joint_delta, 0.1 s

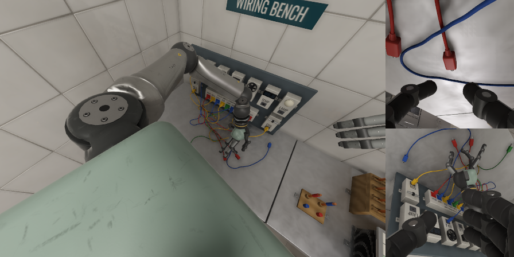R joints 130 41 -108 110 -58 36 23, 504 -74 1298, 5 44 -89, -87 46 18, 27, tips 0 -23 145, 23 21 146, 0 21 146, -23 21 146. L joints 83 38 -113 92 -48 20 -56, 478 106 915, -22 -45 -86, 93 -37 -4, 27, tips 0 23 145, 23 -102 129, 0 -21 147, -23 -102 129. Torso joints 860. Base. Camera 101 54 1573, 34 42 -84, 77 -64 0

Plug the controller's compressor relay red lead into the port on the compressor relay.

R500500500500500500500499t500500500i500500500m500500500r500500500 L498497497495503501489501t500500500i500501500m500500500r500500500 B500500500
